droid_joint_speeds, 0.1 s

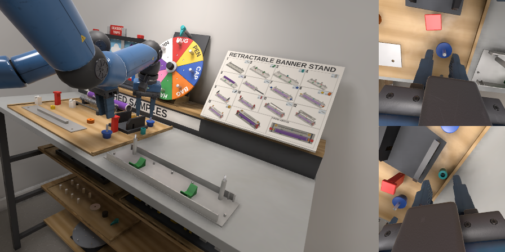R joints -18 37 67 4 -94 -26, 647 -15 1017, 12 12 -99, 70 -71 0, 38. L joints -23 16 101 -4 -107 20, 522 44 1018, 18 0 -98, -3 -100 0, 30. Torso joints 805. Base. Camera 49 -564 1258, 82 48 -32, 54 -83 15

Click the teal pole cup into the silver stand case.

[0.00, 0.04, -0.09, 0.00, 0.04, 0.00, 0.60, 0.02, 0.02, -0.05, 0.01, 0.02, -0.01, 0.68, 0.000, 0.000, 0.000, 0.00]
